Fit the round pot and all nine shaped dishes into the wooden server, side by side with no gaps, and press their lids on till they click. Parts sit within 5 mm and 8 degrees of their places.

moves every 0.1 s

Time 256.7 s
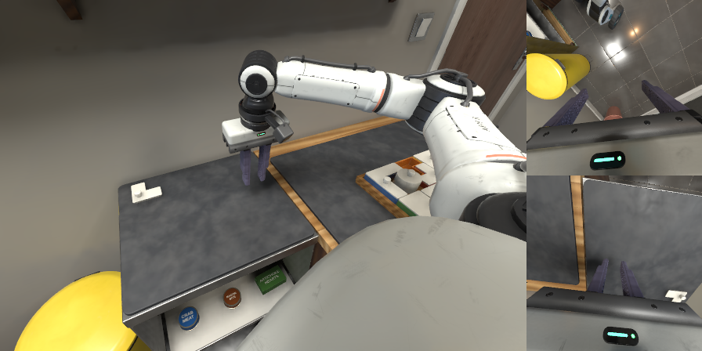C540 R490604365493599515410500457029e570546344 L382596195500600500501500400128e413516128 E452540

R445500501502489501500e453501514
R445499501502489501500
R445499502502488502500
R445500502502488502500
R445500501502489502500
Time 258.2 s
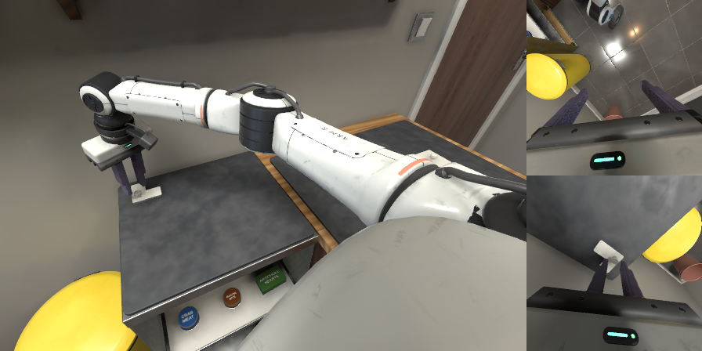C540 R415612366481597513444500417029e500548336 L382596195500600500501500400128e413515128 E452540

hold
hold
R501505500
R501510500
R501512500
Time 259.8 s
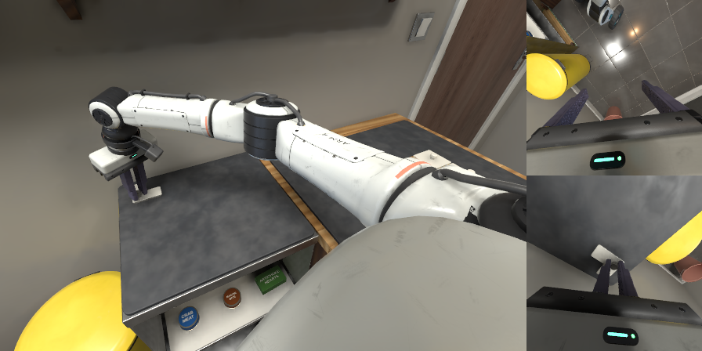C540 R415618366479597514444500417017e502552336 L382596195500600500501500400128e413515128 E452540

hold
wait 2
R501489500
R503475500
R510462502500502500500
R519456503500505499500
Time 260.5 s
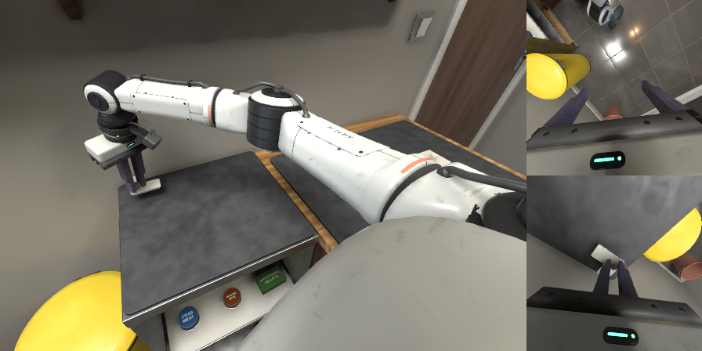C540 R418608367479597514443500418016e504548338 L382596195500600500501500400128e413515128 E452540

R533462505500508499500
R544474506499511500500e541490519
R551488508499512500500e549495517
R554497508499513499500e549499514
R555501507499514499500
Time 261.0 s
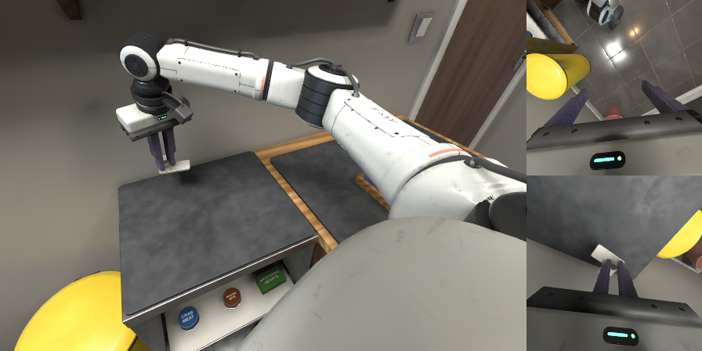C540 R441596370483597518427500431016e526543347 L382596195500600500501500400128e413515128 E452540

R556501507499514499500
R556501508499513499500
R555501508499513500500
R556501508499514500500
R556500508500514499500
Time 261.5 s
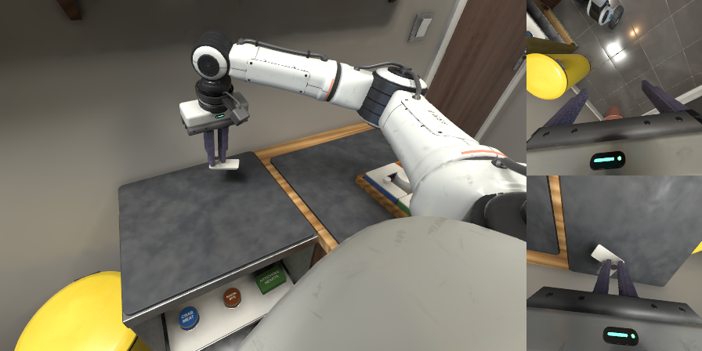C540 R472596375487597522412499453016e554545348 L382596195500600500501500400128e413515128 E452540

R555500507500513499500
R555501507499513499500
R555501508499514499500
R555500508500514500500
R555500507500513500500
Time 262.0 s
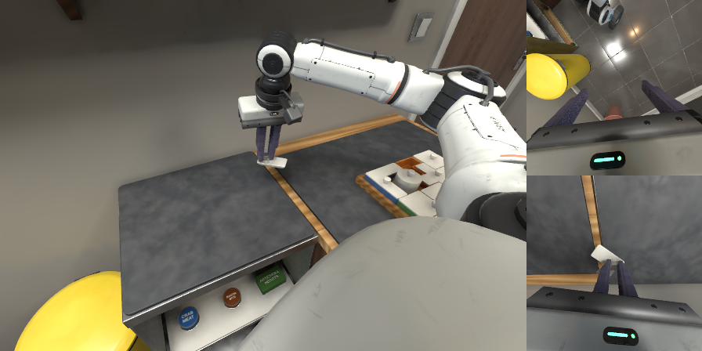C540 R503596379494597524403499477016e578544340 L382596195500600500501500400128e413515128 E452540

R555500507500513499500
R555500508500514499500
R555500508500514500500
R555500507500513500500
R555500507500513499500e526500477
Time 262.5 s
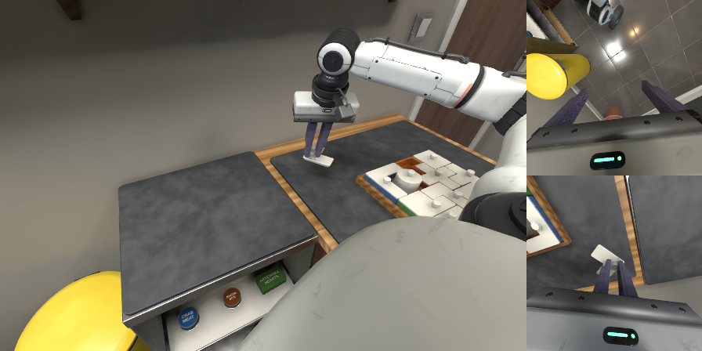C540 R537596384501597525400499505016e600542324 L382596195500600500501500400128e413516128 E452540

R554500507500513499500
R554500508500514500500
R555500507500514500500
R555499507500513500500
R555499507500513499500e512500482
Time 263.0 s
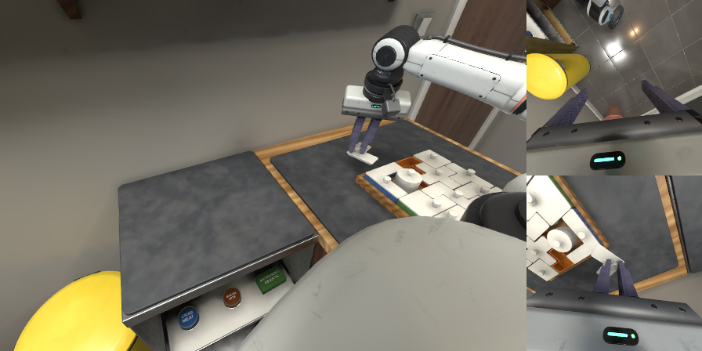C540 R564596387506597524404499528016e608540314 L382595195500600500501500400128e413515128 E452540

R555500507500514499500e510502484
R555501507500514499500e508500486
R554502507500513499500e506499489
R552509507500512499500e505499490
R545516506501511500500e504501493
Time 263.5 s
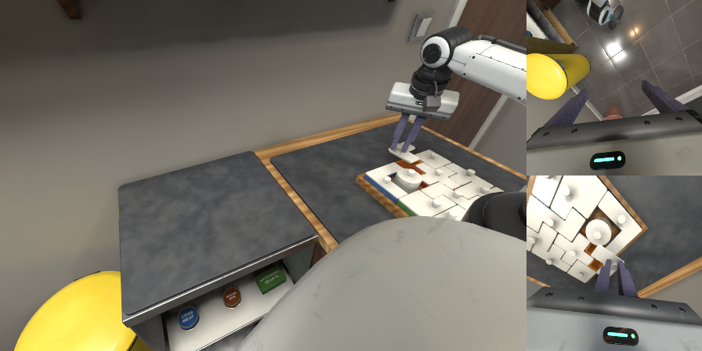C540 R595598391512597521414500552016e612541307 L382595195500600500501500400128e413515128 E452540

R527519504501507500500
R509518501
R501511500
R499504500500500499500
hold
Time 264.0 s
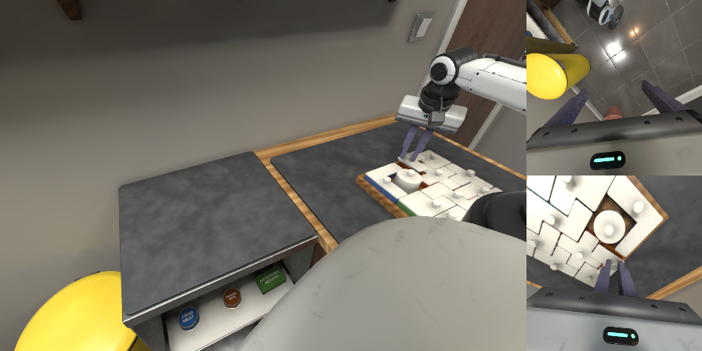C540 R602606392514597521418500557016e613541305 L382596195500600500501500400128e413515128 E452540

hold
R500504500
R499508500
R499509501500500501500
R500507501
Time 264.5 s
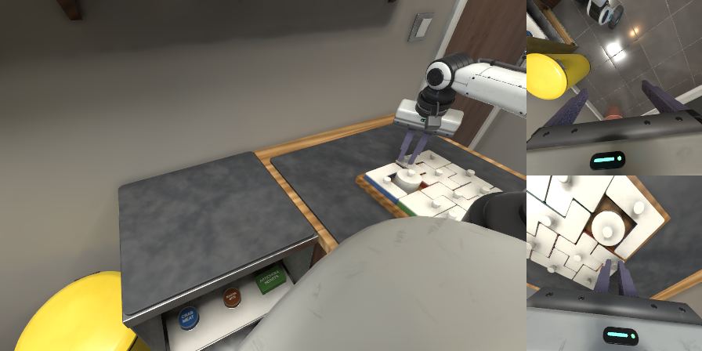C540 R602608392514597521418499557016e612541306 L382596195500600500501500400128e413515128 E452540

R500505500
R500505500
hold
hold
hold
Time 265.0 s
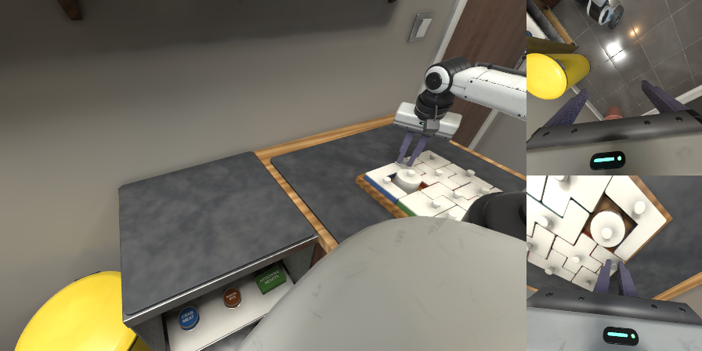C540 R602610392514597521418499557016e612541306 L382596195500600500501500400128e413515128 E452540

R500509500
R500515500
R500515499
R501514499
R501508499
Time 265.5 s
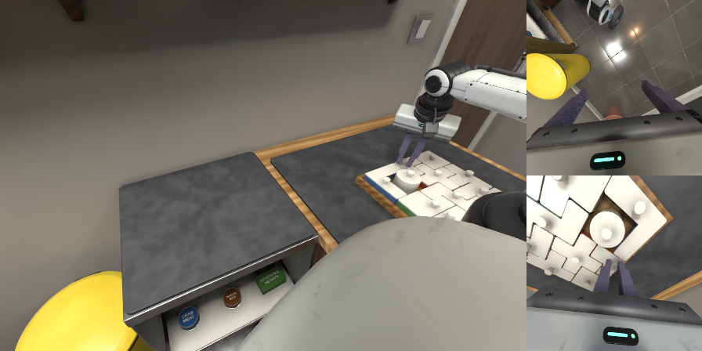C540 R602610393514596522418499557016e613541306 L382596195500600500501500400128e414516129 E452540

R501503499
R500502499
hold
R500501500
hold
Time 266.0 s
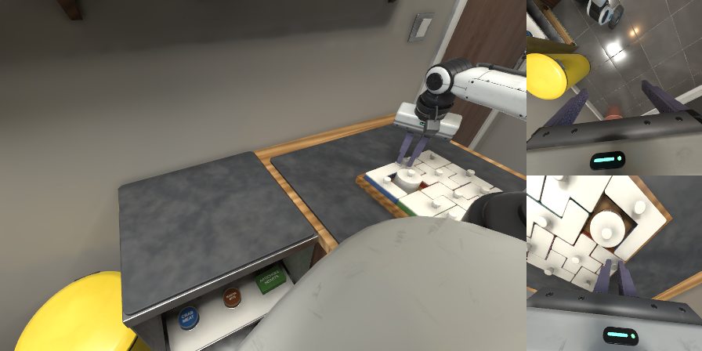C540 R602610392513597521418499557016e613541306 L382596195500600500501500400128e413515128 E452540

R500502500499500499510
hold
hold
R500501500
hold
hold
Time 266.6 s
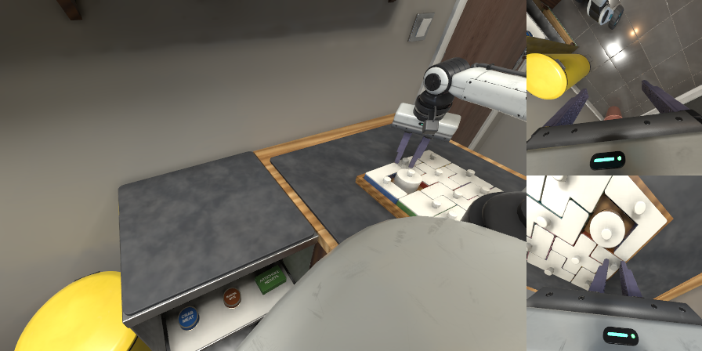C540 R601611392514597521418500557026e612541306 L382596195500600500501500400128e413515128 E452540

R500488500
R497477498
R483475490e502501496
R467478482
R458483477
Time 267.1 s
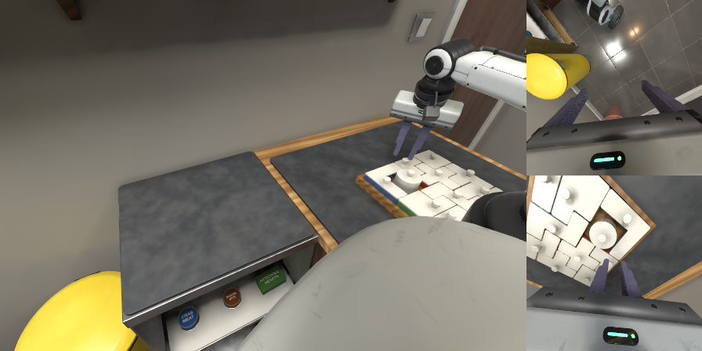C540 R594600388514597521418499557026e613541305 L382596195500600500501500400128e413515128 E452540

R455488475
R454491475
R453492474e497503507
R453492474
R453491475
